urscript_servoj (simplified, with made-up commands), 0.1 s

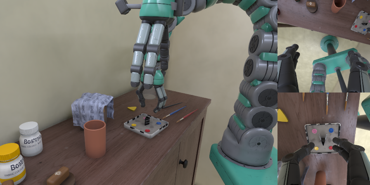R joints 10 -1 10 30 -21 21 -140, 402 -307 1006, 0 0 -100, -78 63 0, 47, tips 0 -33 145, 12 31 147, -12 31 147. L joints -26 3 -1 16 1 36 93, 436 12 1218, 0 0 -100, -40 -92 0, 126, tips 0 75 145, 12 -74 147, -12 -74 147. Camera 488 391 1302, -5 -94 -33, -100 4 4
right: servoj([0.1662, -0.0148, 0.1670, 0.5241, -0.3720, 0.3750, -2.4403])
right: rq_move(159)
right: set_thumb([0.000, -0.033, 0.145])
right: set_index([0.012, 0.031, 0.147])
right: set_middle([-0.012, 0.031, 0.147])
left: servoj([-0.4571, 0.0461, -0.0124, 0.2812, 0.0255, 0.6260, 1.6253])
left: rq_move(0)
left: set_thumb([0.000, 0.075, 0.145])
left: set_index([0.012, -0.074, 0.147])
left: set_middle([-0.012, -0.074, 0.147])

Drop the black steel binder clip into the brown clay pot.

right: servoj([0.1802, -0.0085, 0.1629, 0.5345, -0.3747, 0.3556, -2.4270])
right: rq_move(179)
right: set_thumb([0.000, -0.029, 0.145])
right: set_index([0.012, 0.028, 0.146])
right: set_middle([-0.012, 0.028, 0.146])
